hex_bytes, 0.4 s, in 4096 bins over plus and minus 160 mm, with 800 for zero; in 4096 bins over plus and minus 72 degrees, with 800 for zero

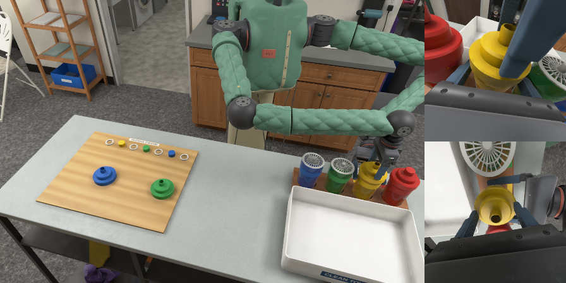R 604 807 748, 0 100 0, 15 0 99, 77. L 606 870 748, -24 34 -91, -97 0 25, 92. Base. Camera 987, 1 67 74, 100 -1 0

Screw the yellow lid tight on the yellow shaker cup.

7FC8058088028062FE4BC8008008008008008002AF800800800
